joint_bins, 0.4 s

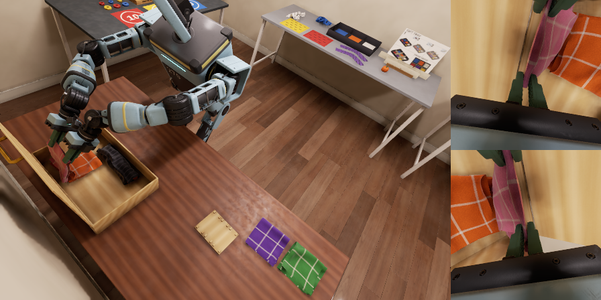R joints 107 16 -85 70 44 -61 -28, 737 -63 145, 70 8 -71, 71 1 70, 8. L joints 125 10 -116 68 62 -46 -12, 737 43 145, 70 -9 -71, -71 -2 -70, 11. Torso joints 403. Base. Camera 868 759 1005, -57 -30 -76, -64 75 19

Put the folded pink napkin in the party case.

126 135 122 147 119 125 144 13 128 134 126 147 110 124 149 12 129 128 128 128
